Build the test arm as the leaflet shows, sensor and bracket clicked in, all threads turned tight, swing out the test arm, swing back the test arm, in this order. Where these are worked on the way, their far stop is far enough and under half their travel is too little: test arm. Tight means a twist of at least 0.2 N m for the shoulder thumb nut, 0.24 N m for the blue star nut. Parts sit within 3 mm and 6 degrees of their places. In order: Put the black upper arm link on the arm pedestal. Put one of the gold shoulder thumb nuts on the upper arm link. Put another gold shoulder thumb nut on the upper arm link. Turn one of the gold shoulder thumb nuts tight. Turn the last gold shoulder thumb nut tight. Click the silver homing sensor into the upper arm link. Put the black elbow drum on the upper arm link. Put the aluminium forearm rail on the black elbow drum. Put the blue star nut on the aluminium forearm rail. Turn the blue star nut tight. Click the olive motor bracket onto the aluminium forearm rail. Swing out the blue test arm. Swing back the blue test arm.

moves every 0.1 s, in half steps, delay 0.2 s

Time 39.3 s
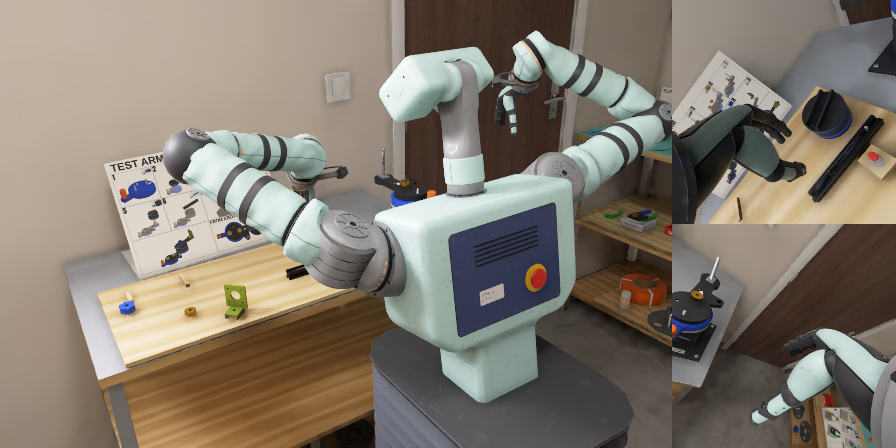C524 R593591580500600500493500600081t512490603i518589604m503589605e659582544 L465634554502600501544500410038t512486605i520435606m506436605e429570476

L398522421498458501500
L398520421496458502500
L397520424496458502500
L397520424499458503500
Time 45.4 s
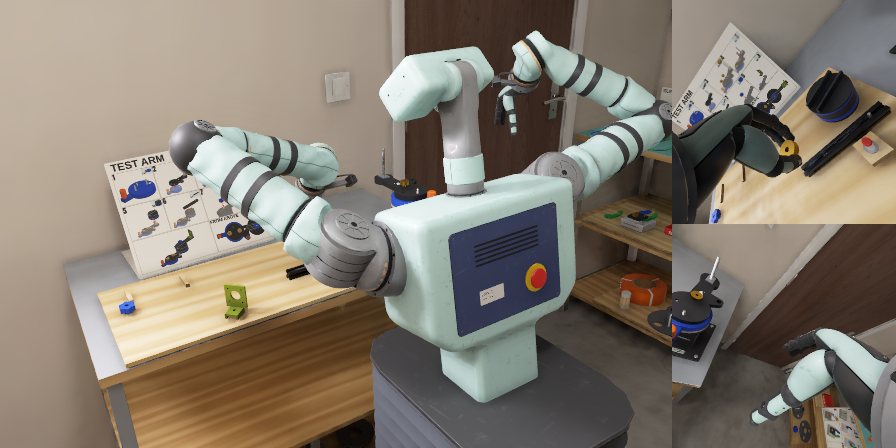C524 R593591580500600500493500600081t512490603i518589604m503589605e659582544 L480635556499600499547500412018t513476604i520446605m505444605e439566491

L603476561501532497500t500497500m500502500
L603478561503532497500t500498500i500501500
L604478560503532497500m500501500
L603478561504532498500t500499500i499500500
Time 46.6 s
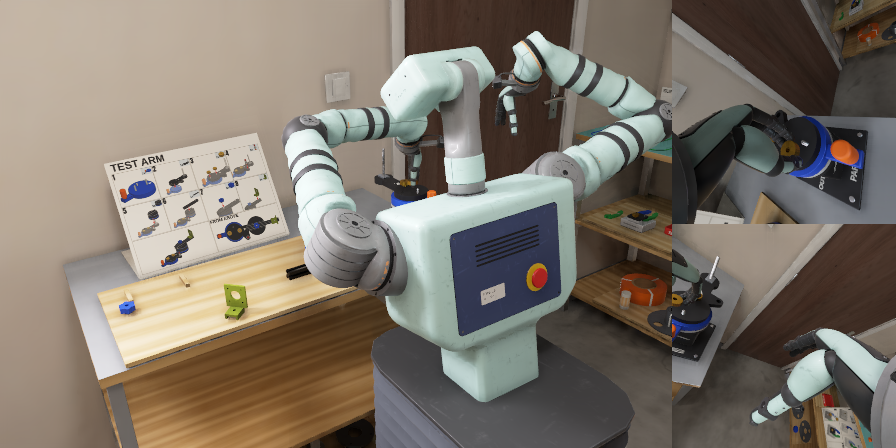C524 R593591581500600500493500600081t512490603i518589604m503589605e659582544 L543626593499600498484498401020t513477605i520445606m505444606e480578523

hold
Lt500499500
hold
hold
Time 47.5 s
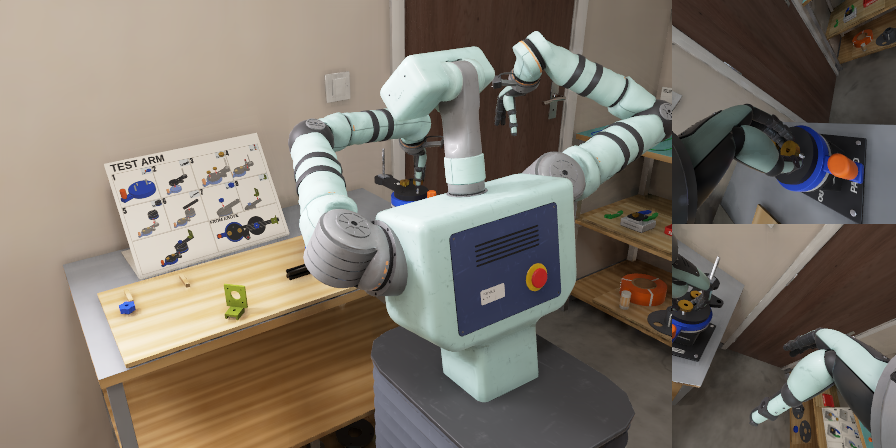C524 R593591580500600500493500600081t512490603i518589604m503589605e659582544 L544626594500600500482500402021t513478605i520445606m505444606e481578524

hold
L501500497501500497500
L501504497
L499506498501500497500
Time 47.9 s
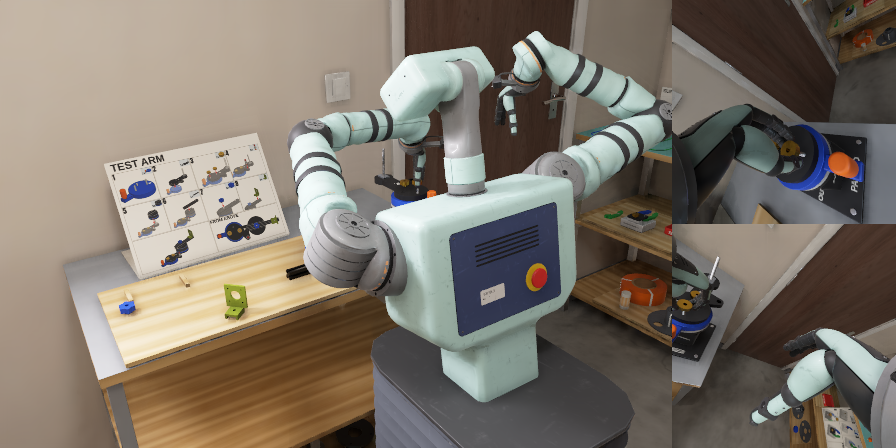C524 R593591580500600500493500600081t512490603i518589604m503589605e659582544 L544627594501600500482500402021t513478605i520445606m505444606e480579524

L501504497
L500500496
hold
hold
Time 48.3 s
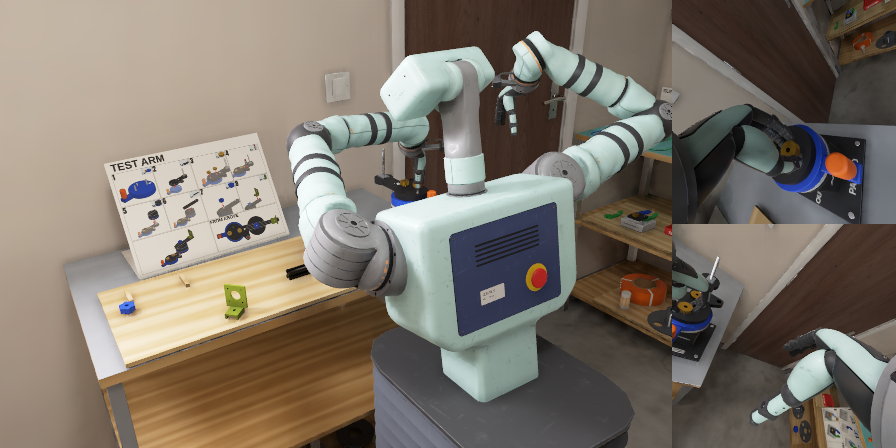C524 R593591581500600500493500600081t512490603i518589604m503589605e659582544 L544628594502600500482500402021t513478605i520445606m505444606e480580524

L498500496501500497500
L498502496503500497500
L498506496
L499508498
L499508498
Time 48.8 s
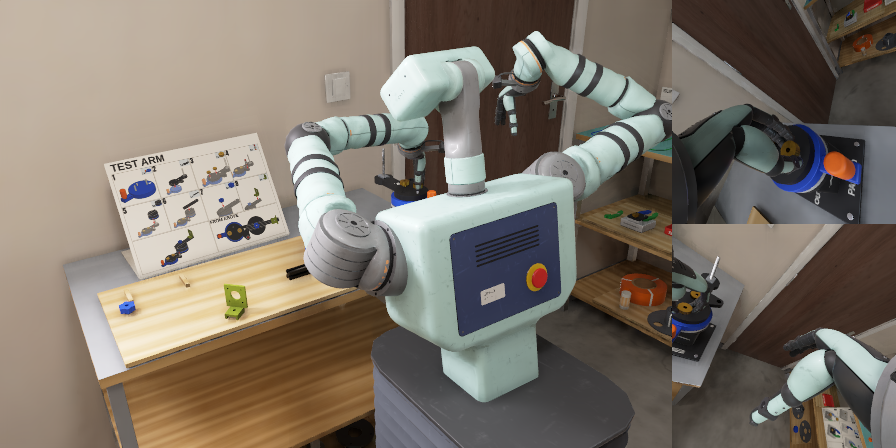C524 R593591580500600500493500600081t512490603i518589604m503589605e659582544 L544629594503600501482502402021t513478605i520445606m505444606e479580524

L498506496
hold
Lm500500499
hold
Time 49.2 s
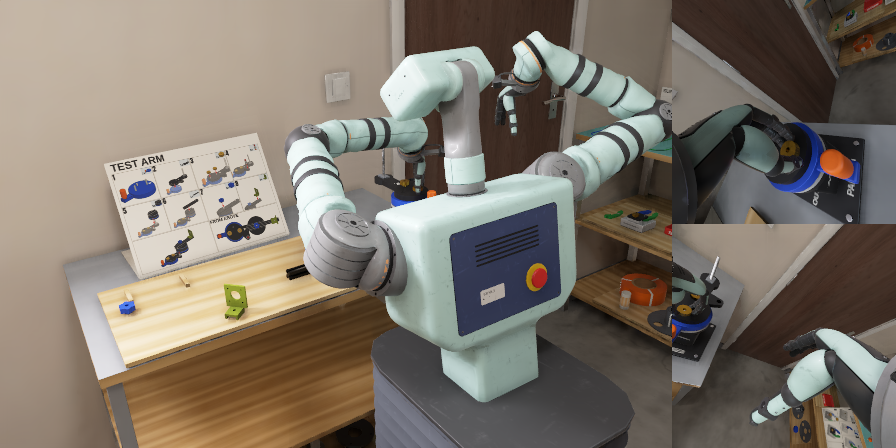C524 R593591580500600500493500600081t512490603i518589604m503589605e659582544 L544631594503600501482502402021t513478605i520445606m505444605e479581524

hold
Rt500510501i499494501m500494500 Lt500499500m500500501
Rt500515501i499489501m500488500 Lt500501500
Rt500515500i500489500m500488500 Li500499500m500499500
Rt500512500i500493499m500488500 Lt500502500i500498500m500498500
Rt500513500i500492499m500488500 Lt500503500i500497500m500497500
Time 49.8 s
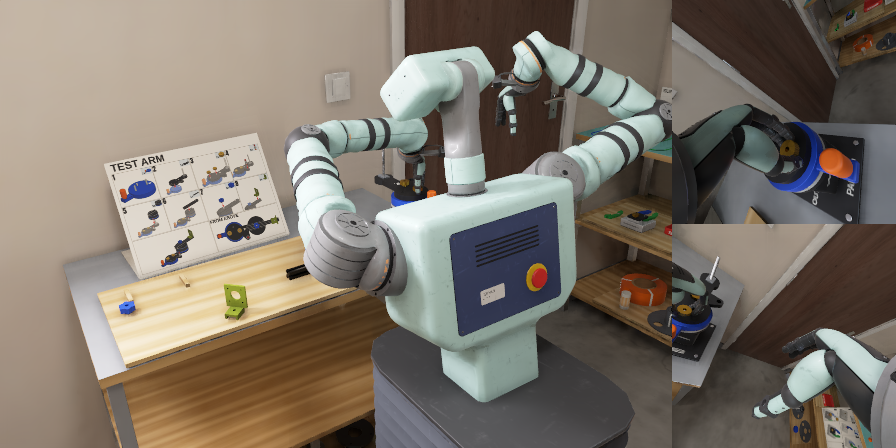C524 R593591580500600500493500600067t513501605i517579607m503581605e659582544 L544631594503600501482502402021t513478605i520445606m505443606e479581524

Rt500507500i500489500m500488500 Lt500506500i500494500m500494500
Rt500506500i500489500m500495500 Lt500504500m500497500
Ri500495500m500495500
Rt500501500m500499500
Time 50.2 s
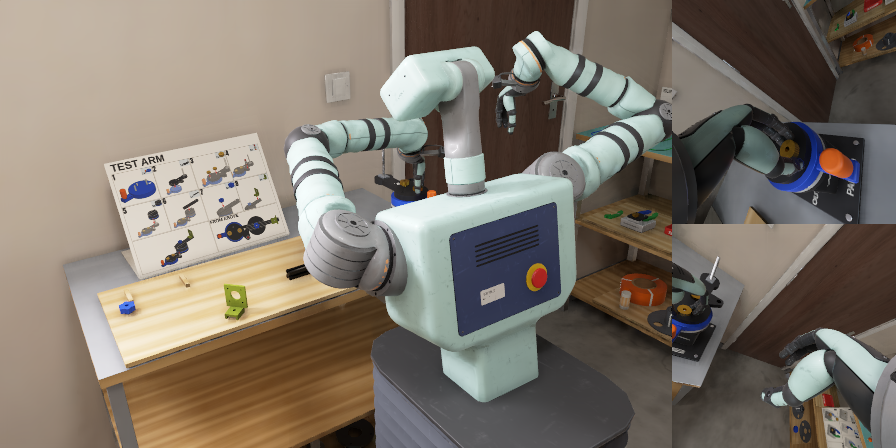C524 R593591580500600500493500600041t513513604i517568605m503566605e659582544 L543631594503600501482502402030t512482605i520440606m506439605e479581524

Rt501512498i500493499m500495499
Rt500502500i500497500m500499500
Rt501512497i500490498m500495499
Rt500495501i500502501m500500501
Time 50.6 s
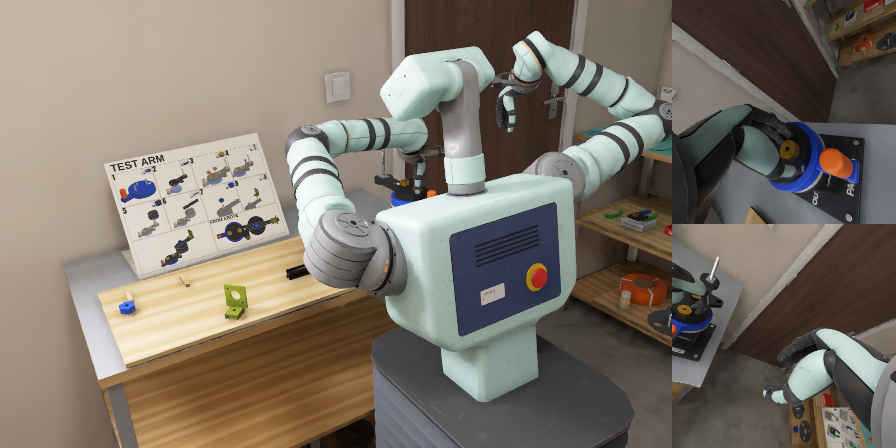C524 R593591580500600500493500600028t513521604i517560605m503562605e659582544 L544631594503600501482502402032t512483605i520438606m506438605e479581524

Ri500504501
Ri500505501
L499492498
R495500498502498499500 L498482495
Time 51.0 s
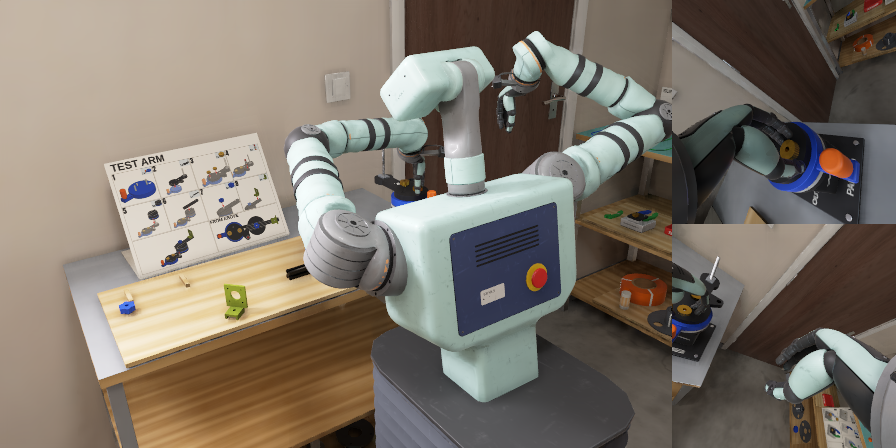C524 R593591580500600500493500600032t513518604i517562606m503562605e659582544 L544631594503600501482502402032t512483605i520438606m506438605e479581524

R487506500500496500500 L496470491
R470516503500492500500 L483462481
R451528509500488500500 L464460464500498500500
R431540514500484500500 L442466445500496500500
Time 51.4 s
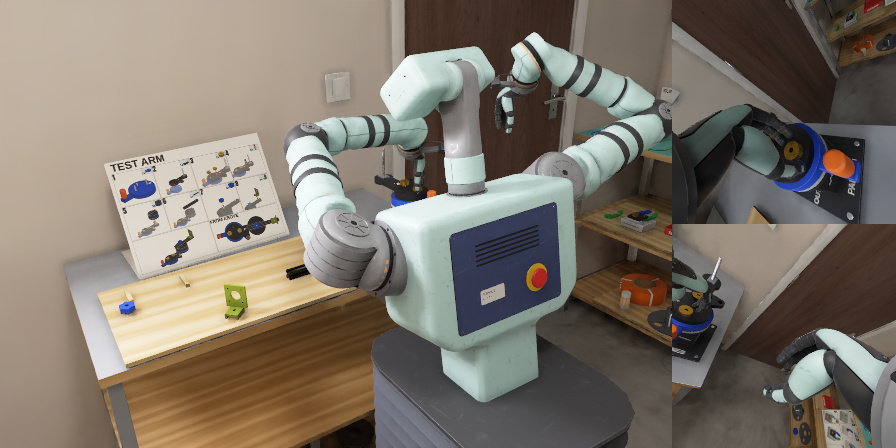C524 R591592581500600500491500600034t513516605i517562606m503562606e658581545 L543627593503600501482502402032t512483605i520438606m506438605e476578523

R416550518500478500500 L423476427500494500500e421462452
R406558521501476502500 L411486415498494501500
R406560521501476502500 L408488410496494502500
R408560520501474502500 L408490410496494502500
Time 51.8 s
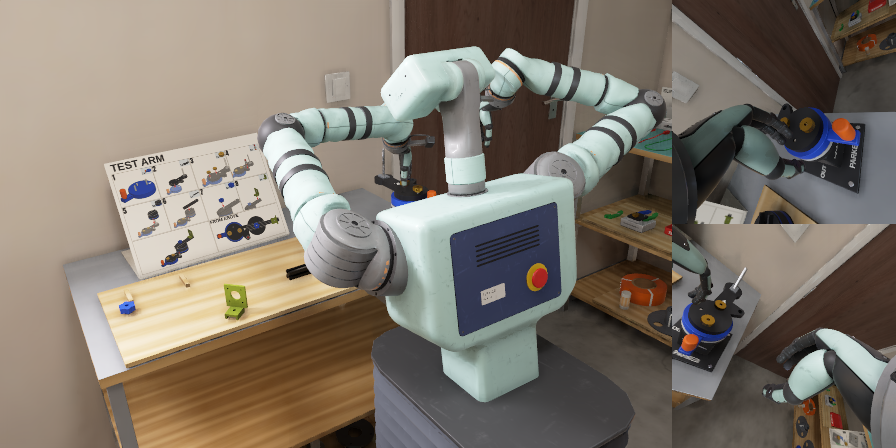C524 R572605586501600499475501597034t513516605i517562606m503562606e651575552 L527621578503600502486503401032t512483605i520438606m506438605e459570512

R408560520502474504500 L407492411496494502500
R414556519502478504500 L406492409496494502500
R424548517501480502500e438490542 L406490409496494502500
R441534511501484502500 L408490408496494502500
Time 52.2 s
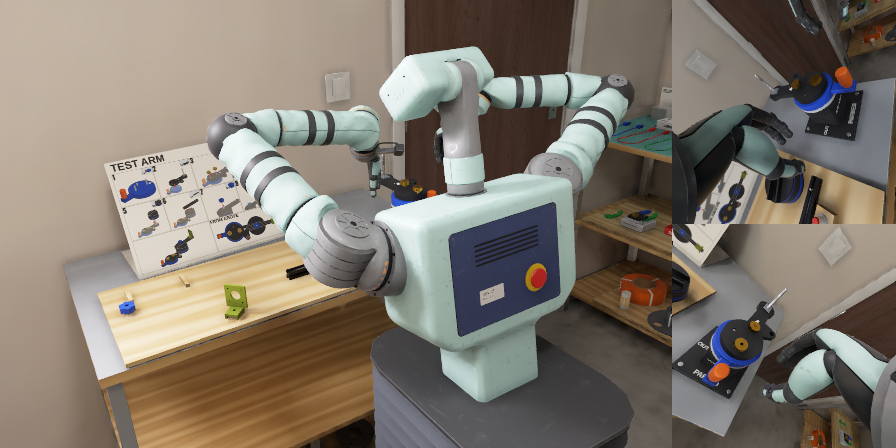C524 R555617591501600499459501591034t513516605i517562606m503562606e637570564 L509620562503600502490502401032t512483605i520438606m506438605e440568494

R463520506503490503500 L408490408498494501500
R481510502 L408490408499494503500
R493500499501498502500 L408490410497492503500
L408490410496492502500
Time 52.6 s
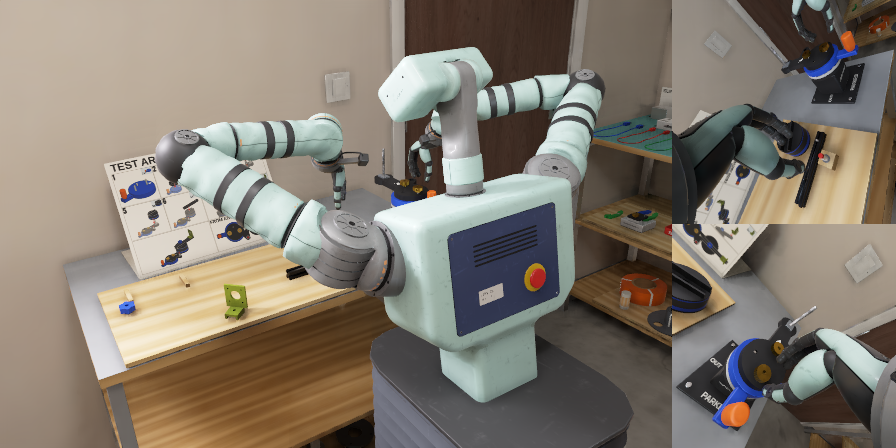C524 R544624594501600500451500587034t513516605i517562606m503562606e630570568 L488618542502600503494503400032t512483605i520438606m506438605e427570466

R502498499 L408492410496494502500
L407492411496494502500
L407490411496494502500
L408490410496494502500
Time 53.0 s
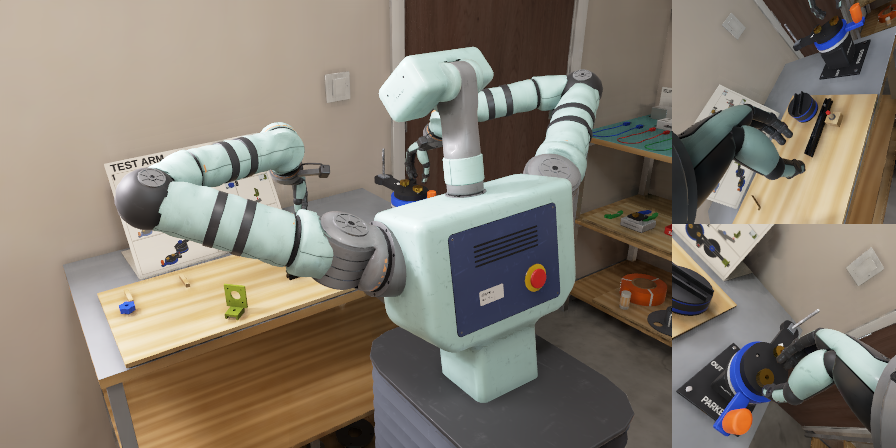C524 R543624594500600500450500587034t513516605i517562606m503562606e629570568 L467617523501600502499502400032t512483605i520438606m506438605e426577433

L408490410498494501500e555540385
L413490416498494501500e553542408
L422492426498494501500e546534433
L439492442496496502500e533522456
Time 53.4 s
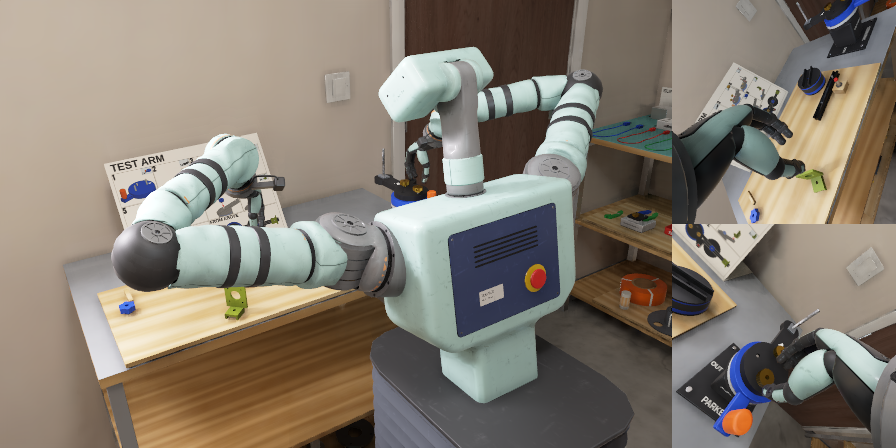C524 R543624594500600500450500587034t513516605i517562606m503562606e629570568 L447615504501600502504502400032t512483605i520438606m506438605e437586406

L460494461496496502500
L478496477
hold
hold
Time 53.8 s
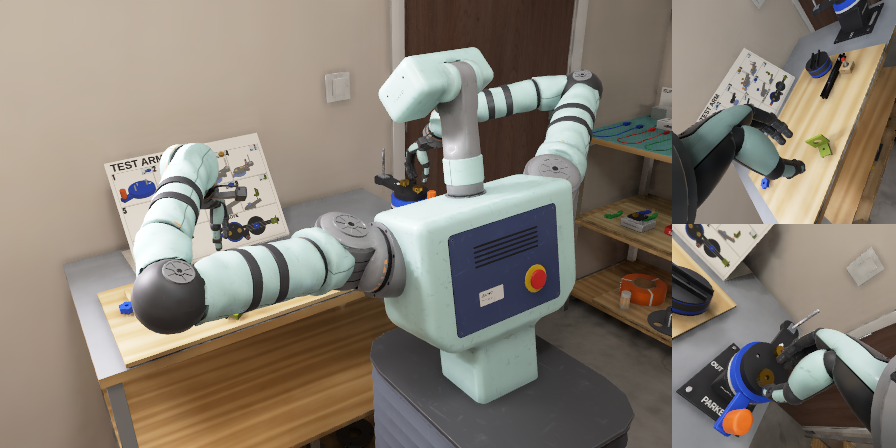C524 R543624594500600500450500587034t513516605i517562606m503562606e629570568 L435614493501600501507501400032t512483605i520438606m506438605e443589399

hold
hold
hold
L504498500
hold
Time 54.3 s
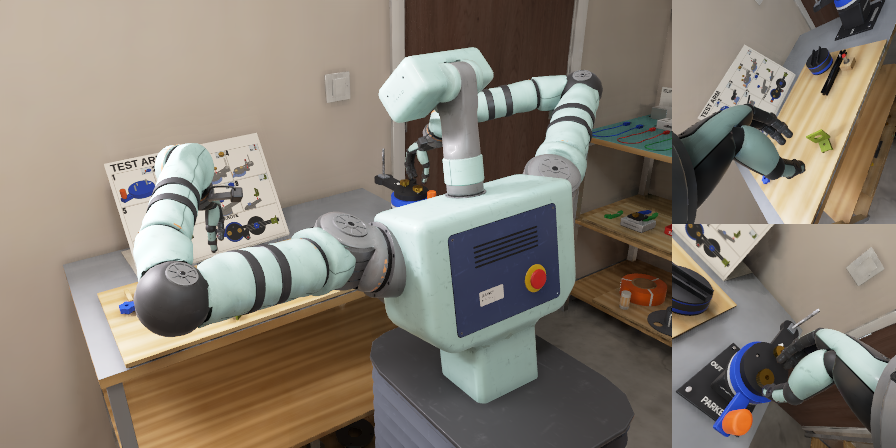C524 R543624594500600500450500587034t513516605i517562606m503562606e629570568 L435614493501600500507500400032t512483605i520438606m506438605e443589399

hold
hold
R502504499t500502500i500498500m500498500
R502512499
R502520499
